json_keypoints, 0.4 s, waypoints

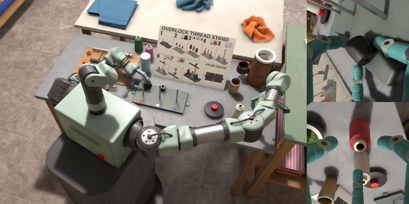R 560 -513 146, 0 0 -100, -71 70 0, 65, tips 0 -41 146, 35 20 147, -35 20 147. L 487 109 42, -8 -91 -41, -85 28 -45, 53, tips 0 34 146, 30 -17 147, -30 -17 146. Base. Camera -373 -507 1321, 49 32 -81, 54 -84 -1
{"right": {"points": [560.2, -513.2, 266.3, 590.6, -543.0, 146.3, 529.9, -483.0, 146.4], "thumb": [0.0, -41.0, 146.4], "index": [35.0, 20.2, 147.0], "middle": [-35.2, 20.3, 146.6]}, "left": {"points": [496.1, 217.7, 91.4, 455.9, 118.8, 25.8, 517.4, 98.6, 58.7], "thumb": [0.0, 34.1, 146.4], "index": [29.9, -17.1, 146.7], "middle": [-29.7, -17.2, 146.4]}, "base": [0.0, 0.0, 0.000]}

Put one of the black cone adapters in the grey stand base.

{"right": {"points": [560.5, -513.3, 266.2, 590.6, -543.2, 146.1, 530.3, -482.5, 146.3], "thumb": [0.0, -41.0, 146.3], "index": [35.4, 20.3, 147.0], "middle": [-35.4, 20.3, 147.0]}, "left": {"points": [496.5, 217.4, 90.8, 462.5, 116.6, 28.1, 511.9, 100.3, 54.7], "thumb": [0.0, 25.7, 146.4], "index": [22.9, -12.9, 146.8], "middle": [-23.3, -13.9, 146.4]}, "base": [0.0, 0.3, -0.001]}
